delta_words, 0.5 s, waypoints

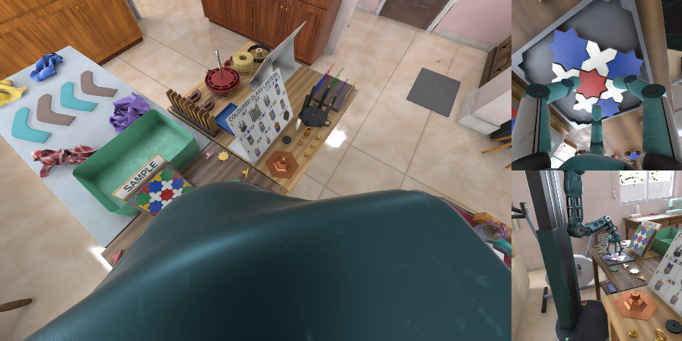R -231 805 84, 0 100 0, -8 0 -100, 58, tips 0 -37 153, 32 19 153, -32 19 153. Base. Camera 850, 0 91 41, 100 0 0

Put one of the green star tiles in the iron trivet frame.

R left 35 up 2 near 152 ccw 27 open 2t500500500i500500500m499501500 B500500500
